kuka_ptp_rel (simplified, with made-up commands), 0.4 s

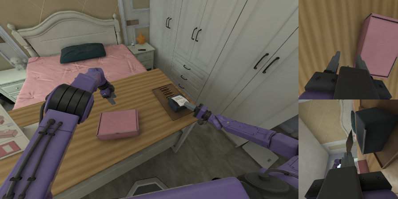R joints 34 80 108 97 54 -46 -51, 542 -330 130, 77 64 -1, -1 0 -100, 0. L joints 111 -19 -27 54 -155 80 52, 648 157 140, -1 -20 -98, -100 1 1, 50. Torso joints 805. Base. Head -9 48. Camera 128 -13 689, 66 -10 -75, -15 -99 0

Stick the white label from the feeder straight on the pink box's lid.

R: PTP_REL {A1 -2.69, A2 -3.60, A3 4.87, A4 12.63, A5 25.09, A6 14.12, A7 -35.23}
R: GRIP(0.0)
L: PTP_REL {A1 0.07, A2 -0.05, A3 0.01, A4 0.09, A5 0.02, A6 -0.03, A7 0.01}
